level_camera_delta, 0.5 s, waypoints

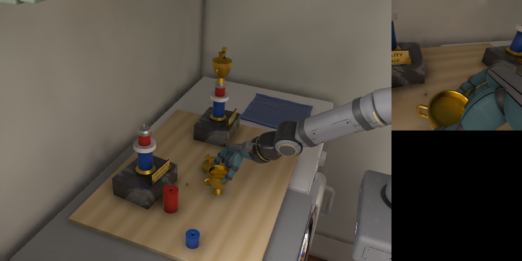R 86 624 832, -53 83 -17, -30 0 95, 35, tips 13 8 105, 13 75 106, 5 37 60. Base. Camera 702, 2 52 86, 100 -4 0

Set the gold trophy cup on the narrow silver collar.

R490466498500500500485t500520497i501479498m500500495 B500500500
